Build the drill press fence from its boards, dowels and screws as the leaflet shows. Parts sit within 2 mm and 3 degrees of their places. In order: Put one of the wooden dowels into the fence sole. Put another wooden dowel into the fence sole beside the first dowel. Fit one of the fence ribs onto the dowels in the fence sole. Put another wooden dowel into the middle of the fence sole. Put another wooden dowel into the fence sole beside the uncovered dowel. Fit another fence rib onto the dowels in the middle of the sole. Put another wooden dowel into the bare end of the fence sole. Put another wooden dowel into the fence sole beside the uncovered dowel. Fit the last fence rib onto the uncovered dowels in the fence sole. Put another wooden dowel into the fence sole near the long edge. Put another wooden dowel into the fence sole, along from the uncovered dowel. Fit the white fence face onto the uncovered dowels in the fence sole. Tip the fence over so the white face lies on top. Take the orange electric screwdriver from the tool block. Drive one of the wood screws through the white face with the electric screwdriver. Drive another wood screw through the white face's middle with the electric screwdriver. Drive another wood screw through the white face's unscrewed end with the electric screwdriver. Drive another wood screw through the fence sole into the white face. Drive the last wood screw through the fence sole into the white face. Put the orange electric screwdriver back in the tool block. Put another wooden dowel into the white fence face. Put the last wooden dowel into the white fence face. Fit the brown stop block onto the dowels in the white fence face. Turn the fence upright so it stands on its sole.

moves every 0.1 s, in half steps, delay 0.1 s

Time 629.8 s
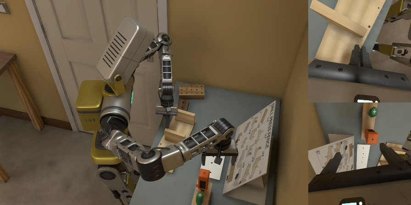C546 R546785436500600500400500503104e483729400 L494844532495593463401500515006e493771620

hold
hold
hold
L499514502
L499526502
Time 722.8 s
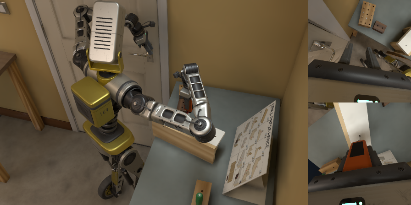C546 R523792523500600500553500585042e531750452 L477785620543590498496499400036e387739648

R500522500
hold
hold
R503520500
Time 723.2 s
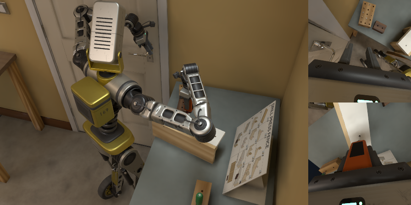C546 R523792523500600500553500585042e531750453 L477785620543590498496499400036e387739648

R503520500
hold
R500520500
R500520500
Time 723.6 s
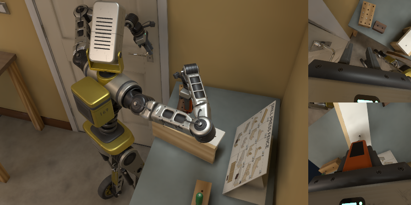C546 R523793523500600500553500585042e531751452 L477785620543590498496499400036e387739648

hold
R502520501
hold
R503520500
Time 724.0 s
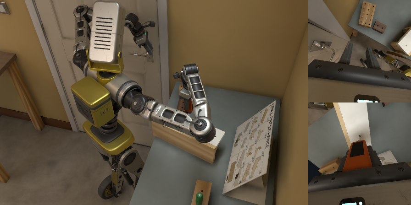C546 R523793523500600500553500585042e531751452 L477785620543590498496499400036e387739648

R501520498
hold
R500520500
R502520501
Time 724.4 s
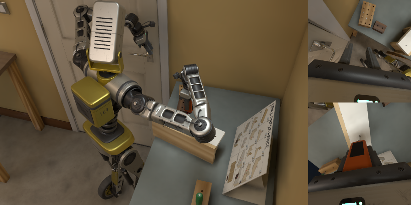C546 R523793523500600501553500585042e531751452 L477785620543590498496499400036e387739648

hold
hold
R500520500
hold
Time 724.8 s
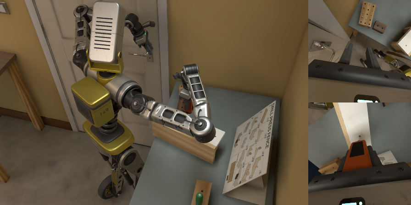C546 R523793523500600500553500585042e531751452 L477785620543590498496499400036e387739648

hold
R503520500
hold
hold
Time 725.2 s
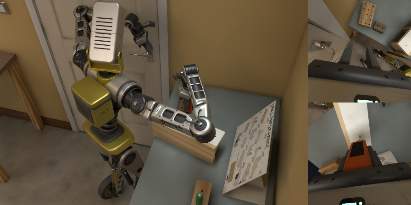C546 R523794523500600500552500585042e531751452 L477785620543590498496499400036e387739648

hold
hold
R500522500
R500526500
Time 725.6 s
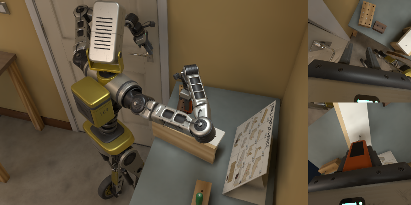C546 R523794523500600500552500585042e531751452 L477785620543590498496499400036e387739648

hold
R503528500
hold
hold
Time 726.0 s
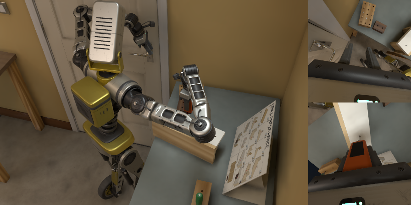C546 R523794523500600500552500585042e531751452 L477785620543590498496499400036e387739648

R502528501
hold
hold
R501528498
